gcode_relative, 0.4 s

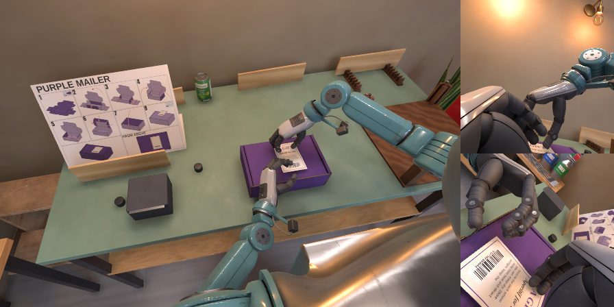R 511 -35 892, 6 1 -100, 3 100 1, 33, tips 15 23 124, 21 71 126, 4 71 126. L 410 -10 914, 43 -85 -31, -83 -25 -50, 23, tips 15 -27 125, 21 -66 125, 4 -66 125. Base. Camera 71 215 1517, 58 -9 -81, -19 -98 -4

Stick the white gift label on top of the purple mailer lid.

T1 G91 G1 X-5.4 Y0.3 Z9.1 A0.0 B0.0 C0.0 S32.3
T2 G91 G1 X-0.5 Y73.6 Z27.3 A0.0 B0.0 C0.0 S23.2
